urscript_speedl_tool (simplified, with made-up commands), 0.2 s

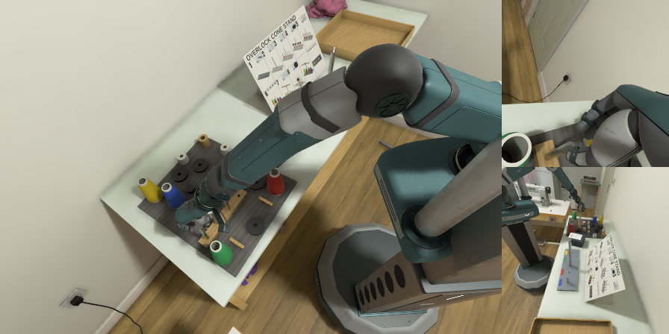R -231 706 269, 0 100 0, -100 0 -4, 22, tips 16 28 125, 22 65 125, 4 66 125. Base. Camera 1636, -10 83 54, 99 11 0

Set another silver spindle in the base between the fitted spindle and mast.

speedl(in_tool([0.000, 0.001, 0.036, 0.00, 0.01, -0.05]), a=5)
rq_move(195)
set_thumb([0.000, 0.000, 0.000])
set_index([0.000, 0.000, 0.000])
set_middle([0.000, 0.000, 0.000])
set_base([0.000, 0.000, 0.00])
